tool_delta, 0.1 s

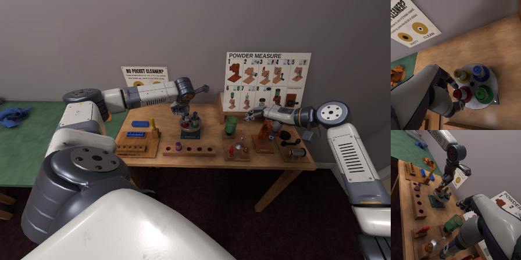R 242 428 412, -26 94 22, -71 -34 62, 96, tips 15 -12 123, 21 106 124, 4 106 125, -13 107 122, -28 104 102. L -54 538 584, 9 98 -18, 42 -20 -89, 16, tips 15 -25 124, 15 -68 126, 7 -44 65, -10 -41 59, -22 -41 53. Base. Head 42 47. Camera 1484, 0 73 69, 100 0 0

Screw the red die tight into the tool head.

R500500500 L500501501500512441500t500500500i500500500m500500504r500500502l500502502 B500500500 E499500
